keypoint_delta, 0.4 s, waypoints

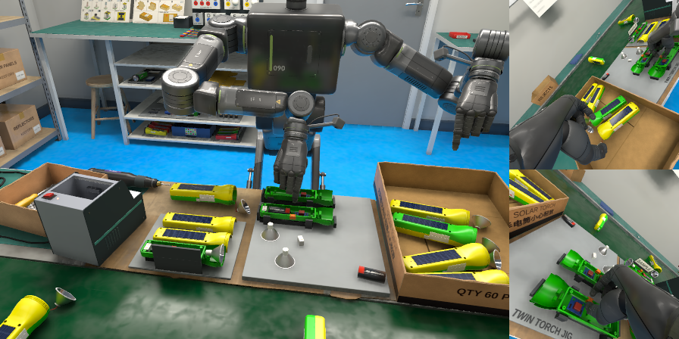R 107 525 790, 0 100 -1, -21 -1 -98, 3, tips 15 34 124, 16 61 126, 7 44 71, -10 40 63, -21 39 58. L 476 368 789, 0 100 0, 51 0 86, 31, tips 15 -15 124, 15 -79 125, 6 -43 74, -10 -40 66, -22 -39 60. Camera 1322, 0 50 87, 100 -1 0

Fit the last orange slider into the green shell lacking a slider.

R500482500501500505499499496t500497501i500500500m500500502r500500502l500500500 Lt501500500i500500500m500500500r500500500l501500500
